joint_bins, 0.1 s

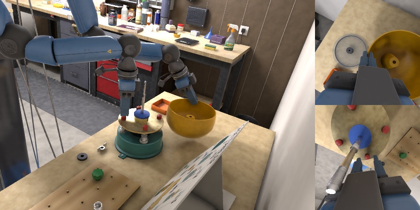R joints -41 28 71 0 -99 0, 472 128 155, 0 -1 -100, 66 -76 0, 36. L joints 17 15 81 -7 -61 2, 624 406 140, 51 26 -82, 33 -94 -10, 6. Torso joints 845. Camera 904 -464 572, -40 79 -47, 85 51 12

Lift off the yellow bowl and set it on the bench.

128 128 128 128 128 128 99 128 129 119 127 137 129 0 128
